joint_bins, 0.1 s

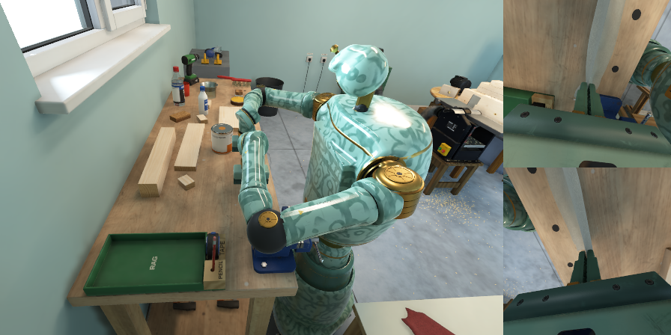R joints 88 47 -82 127 126 -118 30, 377 -173 100, -2 -1 -100, 100 0 -2, 3. L joints 87 17 -81 113 125 -122 46, 378 19 99, -1 0 -100, -100 1 1, 2. Torso joints 321. Base. Camera 466 645 684, -11 -80 -59, -99 9 7

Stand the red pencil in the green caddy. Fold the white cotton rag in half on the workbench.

123 124 129 116 122 129 119 0 123 127 130 118 122 128 117 0 128 128 128 128
